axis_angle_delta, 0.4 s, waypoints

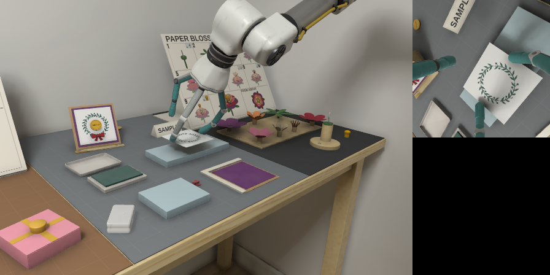R 629 -129 68, 53 -2 -85, -85 3 -53, 87, tips 0 -47 199, 46 23 200, -45 23 200. Base. Camera 44 435 329, 63 -70 -33, -73 -68 4

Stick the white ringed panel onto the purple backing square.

position: -11.7 -0.7 -1.4; rotation: -0.04 0.42 -0.91 2.3; gripper: 7.2; thumb: 0.0 0.0 0.0; index: -1.0 -0.2 -0.1; middle: 0.8 -0.2 -0.1
